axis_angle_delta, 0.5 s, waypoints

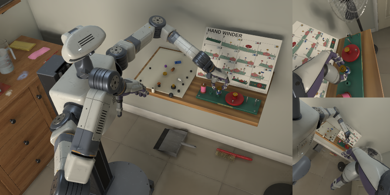R 299 -118 458, -1 0 -100, 18 98 0, 96, tips 15 -12 123, 21 106 124, 4 106 125, -13 107 122, -28 104 102. L 536 462 75, 0 0 -100, -90 -43 0, 31, tips 15 -23 125, 23 -69 125, 6 -70 125, -10 -40 66, -21 -39 60. Base. Camera 680 -744 1186, -32 64 -70, 93 36 -9

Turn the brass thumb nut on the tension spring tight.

right position: 0.0 0.0 0.1
left position: 0.1 0.0 0.0; rotation: 0.01 0.00 1.00 53.9; gripper: 1.9; thumb: 0.0 -0.7 0.0; index: 0.0 0.5 0.0; middle: 0.0 0.5 0.0; little: 0.0 0.0 0.0
base: 0.0 0.0 0.0
